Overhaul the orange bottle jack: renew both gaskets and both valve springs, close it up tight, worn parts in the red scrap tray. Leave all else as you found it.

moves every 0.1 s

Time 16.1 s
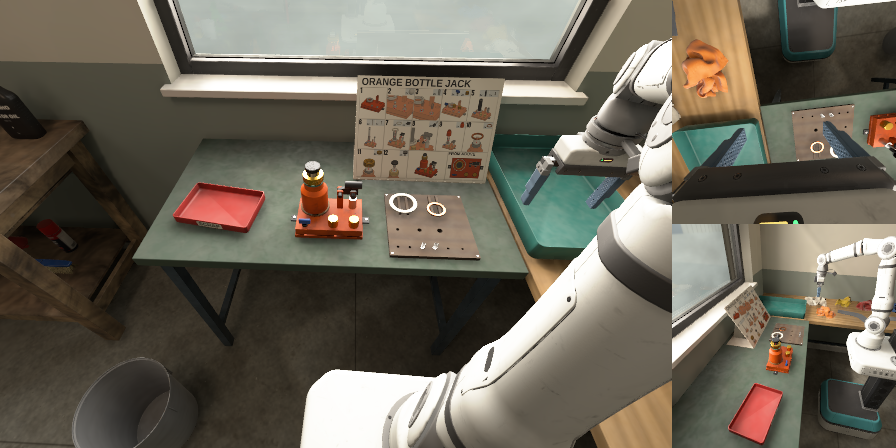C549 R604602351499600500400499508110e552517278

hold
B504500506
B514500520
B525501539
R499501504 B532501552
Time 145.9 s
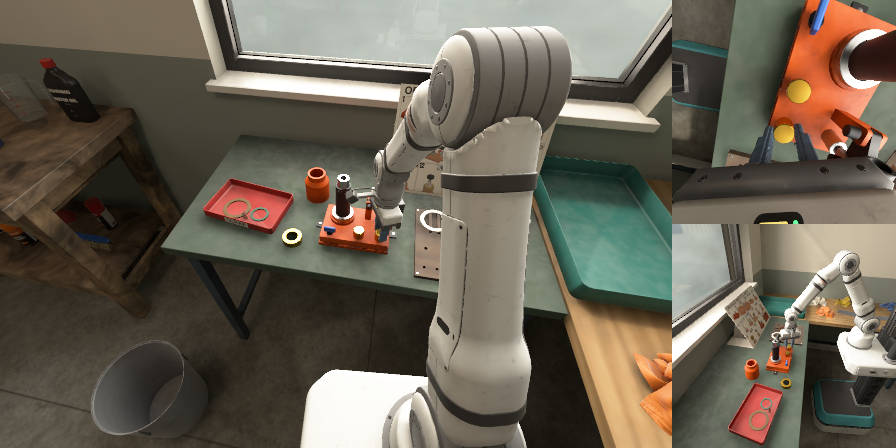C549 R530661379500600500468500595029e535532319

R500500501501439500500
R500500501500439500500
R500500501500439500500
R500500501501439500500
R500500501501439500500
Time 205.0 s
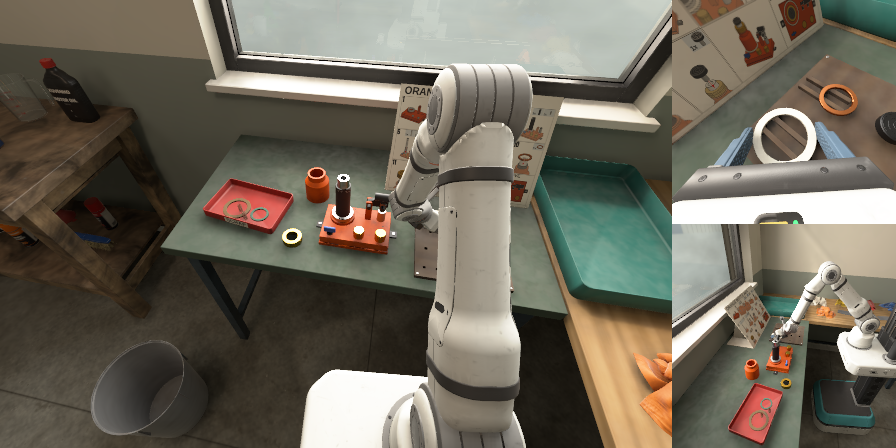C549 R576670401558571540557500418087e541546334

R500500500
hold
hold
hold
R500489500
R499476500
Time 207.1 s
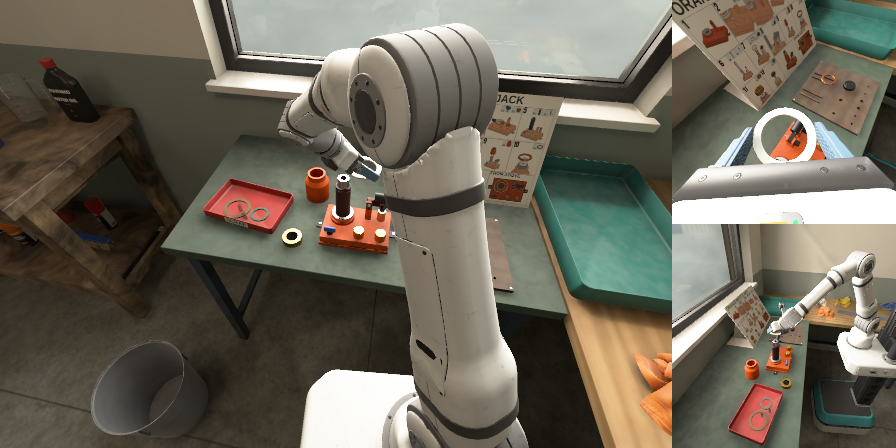C549 R519620401563571532545499411086e517530311

R459508501500501500500
R473524501
R487538501
R496547501
R499551500
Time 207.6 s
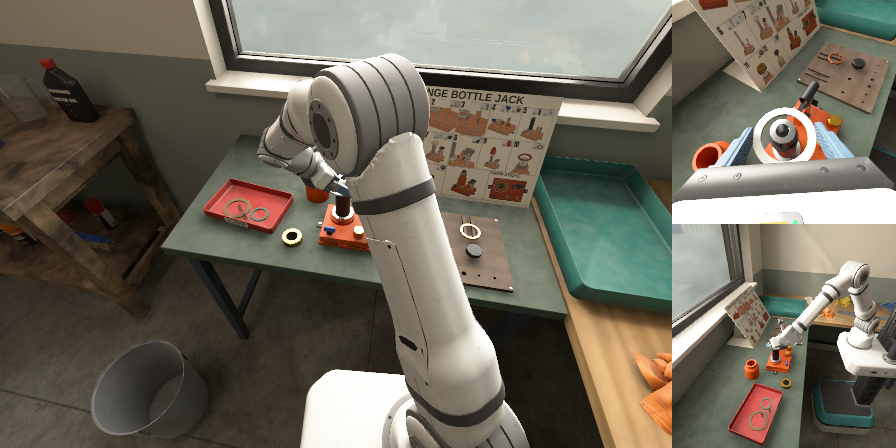C549 R506635401564571531544499410086e507539318

R500552500
R500548500
R501538500
R500527500
R500514500
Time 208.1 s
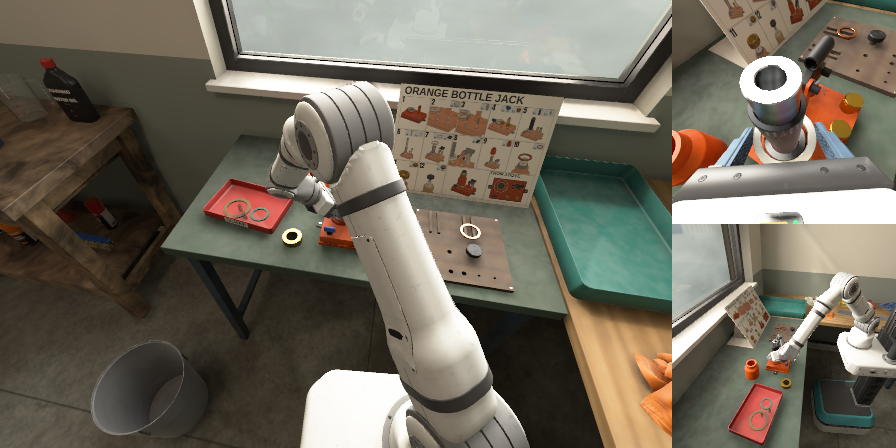C549 R506658401564571531544499410086e502549327

hold
hold
hold
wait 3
R499501499502500495500
R498503499504500491500
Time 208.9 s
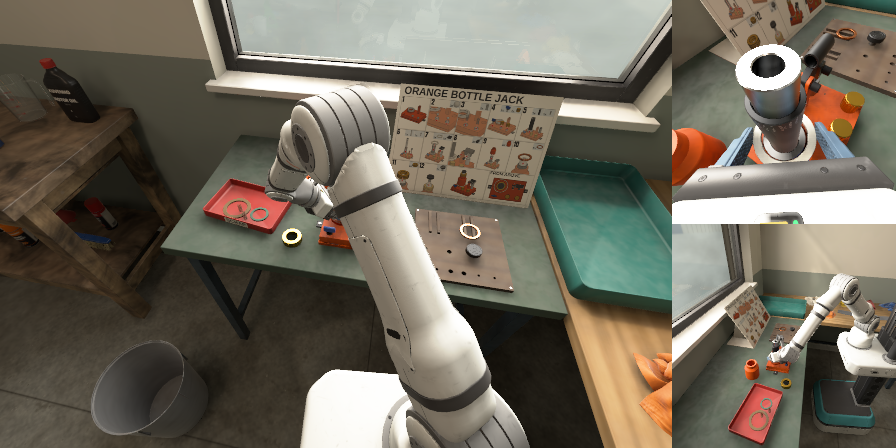C549 R506659401565569532544499410086e501550328

R498505500503500493500
R500504500
R502502500
R502500501
R502500501
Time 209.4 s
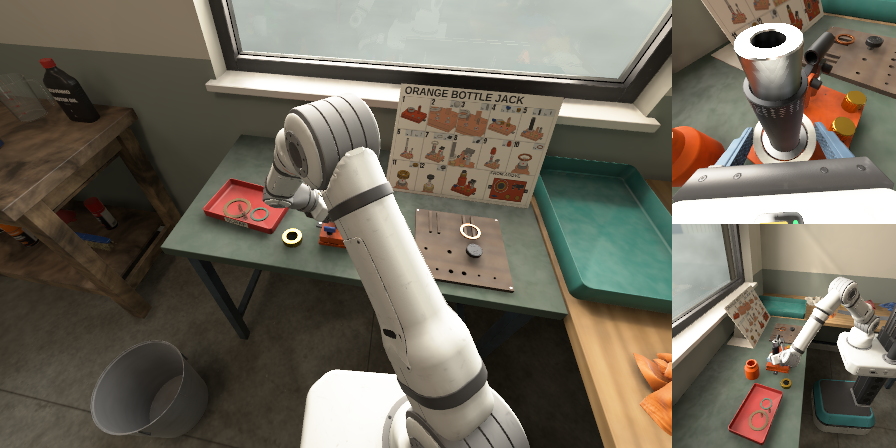C549 R506660401569564533544499410086e499553329

R502500501
R501501500499500502500
R501502500498500503500
R500503500498500504500
R500504499499500504500
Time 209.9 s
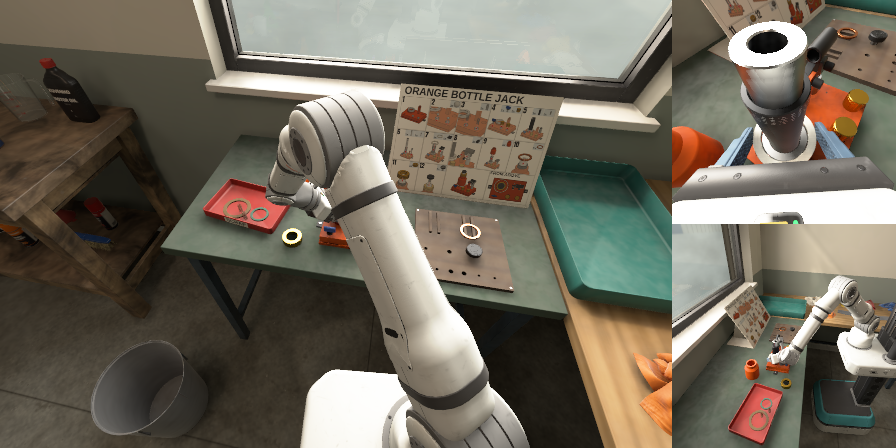C549 R506661401567567532544499410086e500552329

R499505499499500503500
R499506499498500502500
R499509499
R499511499
R500511499
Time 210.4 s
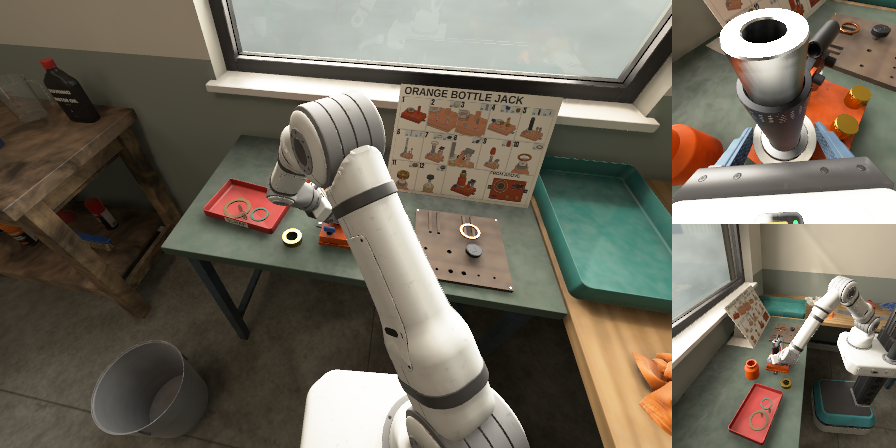C549 R506663402565569531544499410086e500553330

R500511500
hold
R500508500
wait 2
R500504500
R500501500499500501510
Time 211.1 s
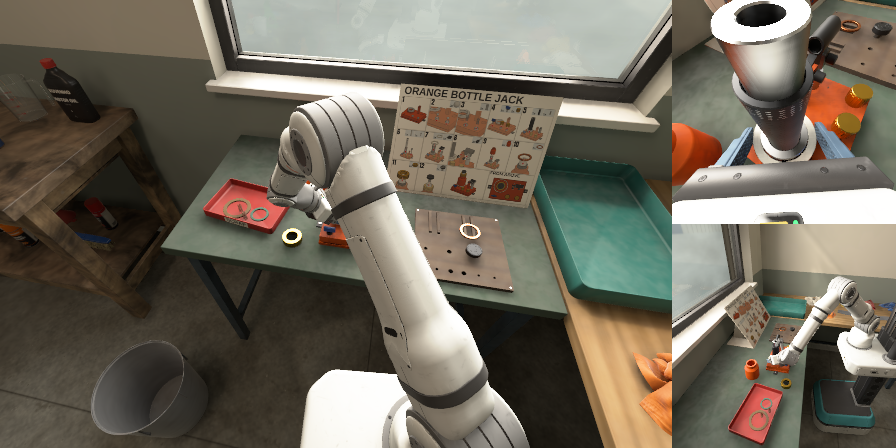C549 R506663401565569531544499410086e500553330

R500500500499500501509
hold
hold
hold
hold
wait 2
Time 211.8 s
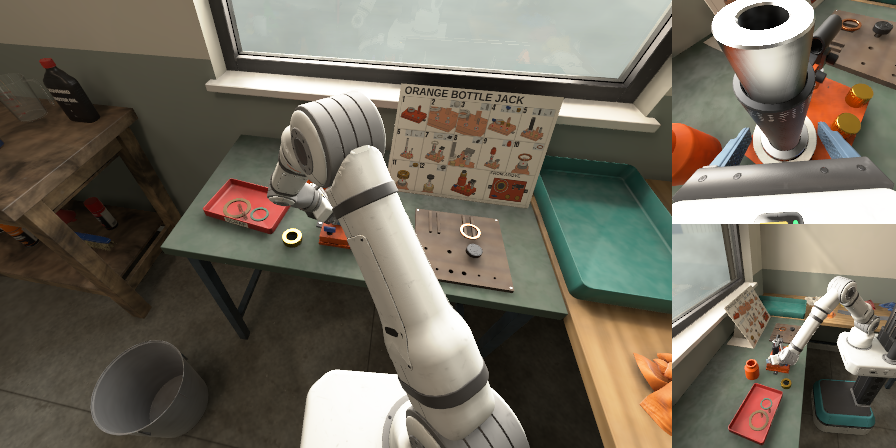C549 R506663401564570531544499410095e500553330

R497491498
R493480496500500501500
R486468494498499504500
R481461494496499507500
R477458497494498512500
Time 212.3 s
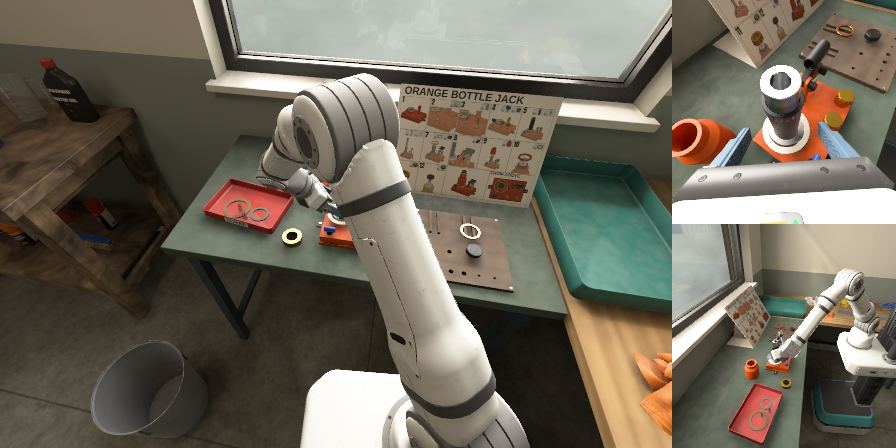C549 R499649399559576529546498411095e502545323

R474460502491497517500
R472466512490497519500
R471475521490497518500
R474488533490496518500
R480498541490496519477
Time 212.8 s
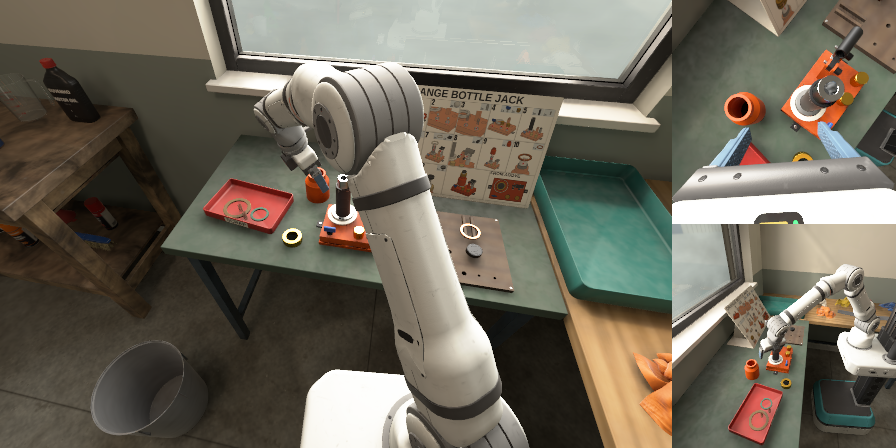C549 R485636410528595516552499414095e508542323

R488506546489497519500
R495510547489497518500
R501514543491497515500
R505518536494498511500
R504520523497499506500
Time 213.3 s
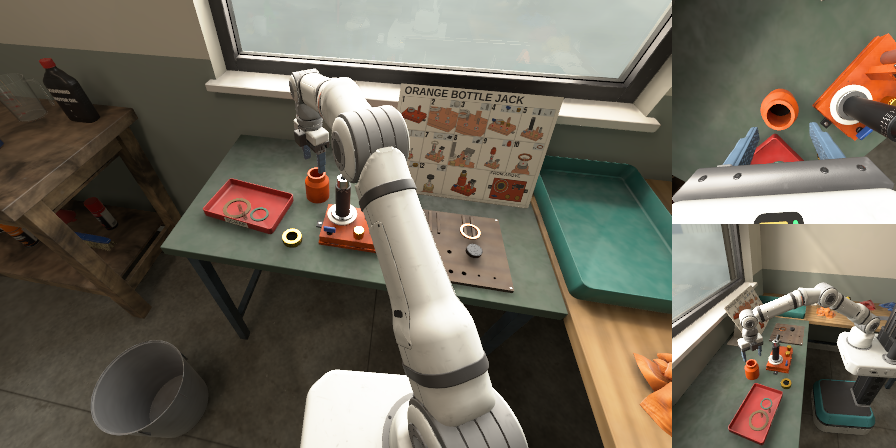C549 R484642432501600500556500417072e512564343

R503520511499500503500
R501512503500500501500
hold
R500500500
hold
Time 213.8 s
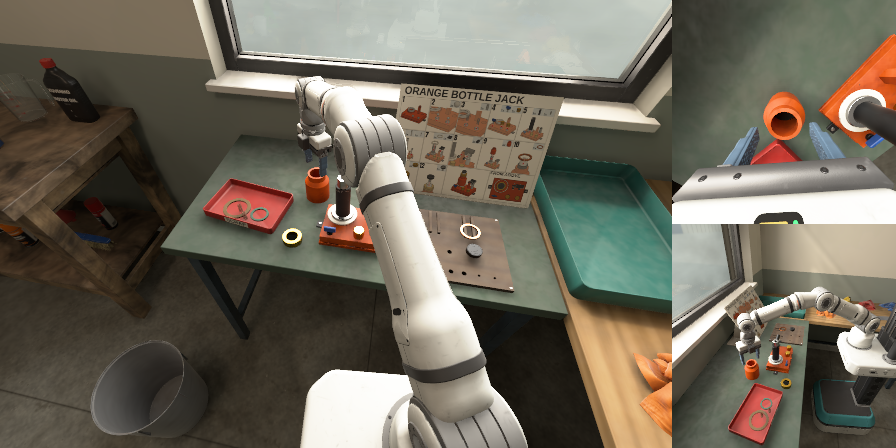C549 R484647433500600500556500417072e513569347

hold
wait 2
R501509500
R501517500
R501519500
R500515500500500500472
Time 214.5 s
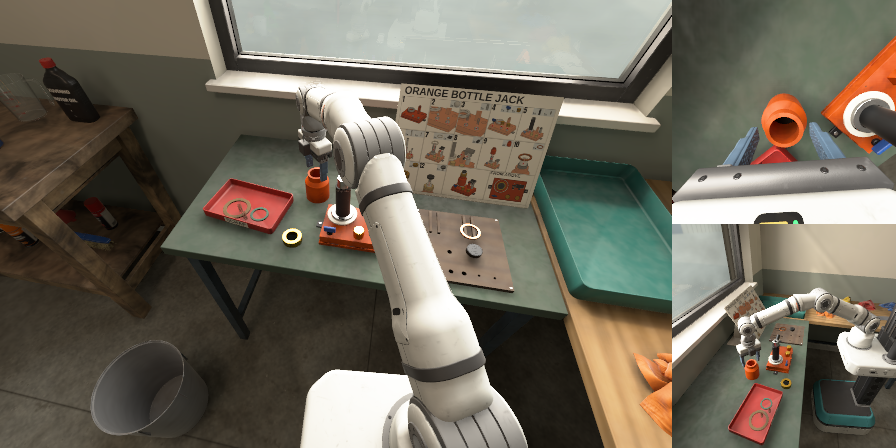C549 R484651433500600500556500417072e513570347

R500509499
R500504500
hold
hold
hold
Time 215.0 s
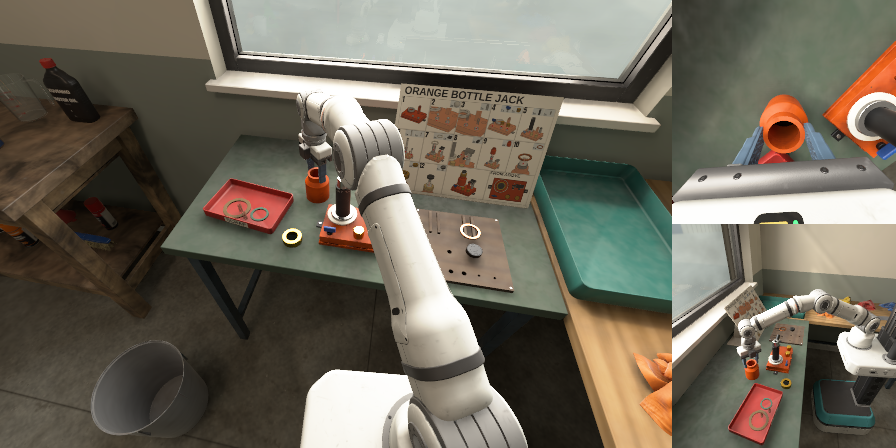C549 R484655433500600500556500417056e512571348

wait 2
R500488500
R501475499
R501458498500499500500
R501446497
R502441496500499500500
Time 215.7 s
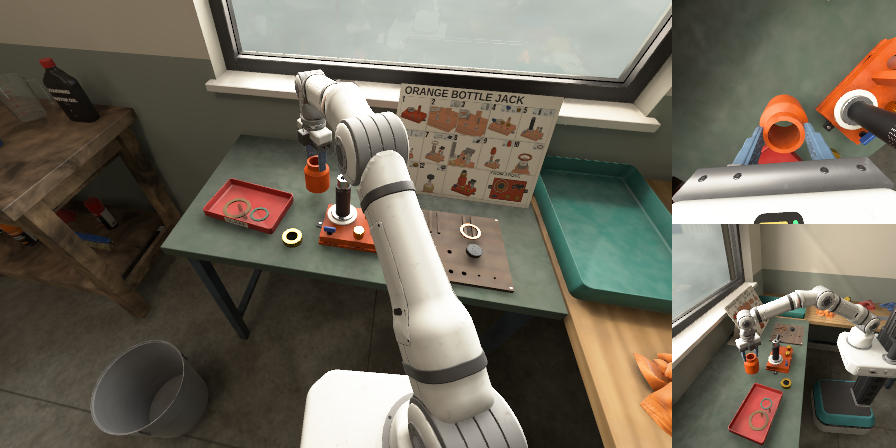C549 R484640433500600499557499418056e513567345

R504443494501498500500
R506444491501498500500
R508445486500498500500
R512450479500498500500
R517455472500498500500
